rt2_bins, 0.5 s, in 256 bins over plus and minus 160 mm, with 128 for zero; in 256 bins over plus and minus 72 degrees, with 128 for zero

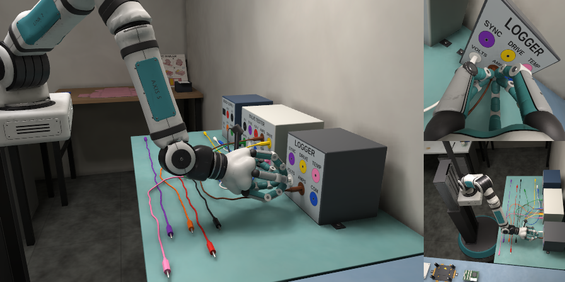R 617 -383 80, 95 -10 -30, -19 -94 -29, 11, tips 0 -13 141, 12 -4 142, 7 9 142, -7 14 143, -14 -9 143. Base. Camera 217 -1003 393, 33 90 -29, 94 -35 -1

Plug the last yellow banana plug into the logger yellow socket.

0 108 210 144 113 149 135 207 128 121 132 135 126 132 132 135 131 123 132 131 122 129 130 128 128 128
